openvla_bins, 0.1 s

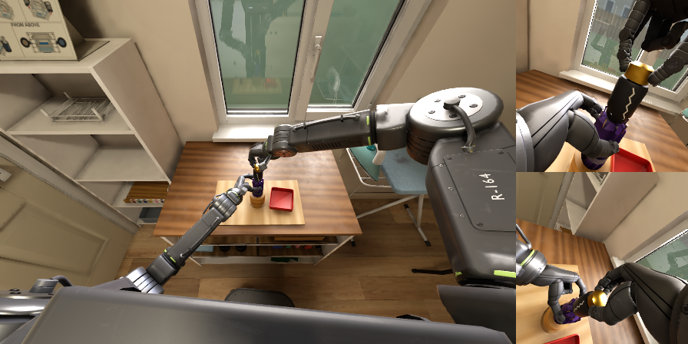R 0 -18 642, 2 63 78, -68 -56 47, 22, tips 14 22 104, 20 56 105, 5 57 105, -8 33 51, -17 34 46. L -7 45 725, 79 3 61, 40 72 -56, 41, tips 13 -10 104, 20 -63 106, 6 -64 105, -8 -36 47, -18 -35 43. Base. Head 5 52. Camera 761, 0 -61 -79

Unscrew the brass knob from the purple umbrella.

128 127 128 128 112 109 23 128 128 128 128 128 128 128 128 128 128 128 127 128 128 127 128 128 128 128 128 128 82 128 128 128 128 128 128 128 128 128 128 128 128 128 128 128 128 128 128 128 128
